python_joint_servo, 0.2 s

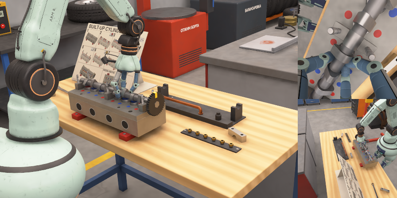R joints 14 13 122 5 48 -5, 324 -75 119, -18 8 -98, 96 -21 -19, 15, tips 0 -36 146, 6 -1 143, -4 -2 143. Torso joints 244. Base. Camera -793 -885 655, 78 50 -38, 51 -86 -6
arm.servo_j([0.239, 0.224, 2.121, 0.094, 0.832, -0.095])
arm.gripper.move(0.015)
arm.move_thumb(0.000, -0.036, 0.146)
arm.move_index(0.006, -0.001, 0.143)
arm.move_middle(-0.004, -0.002, 0.143)
torso.move(0.244)
base.move(0.000, 0.000, 0.000)

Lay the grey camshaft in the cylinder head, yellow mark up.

arm.servo_j([0.239, 0.230, 2.124, 0.096, 0.827, -0.097])
arm.gripper.move(0.043)
arm.move_thumb(0.000, -0.054, 0.145)
arm.move_index(0.015, 0.009, 0.146)
arm.move_middle(-0.015, 0.009, 0.147)
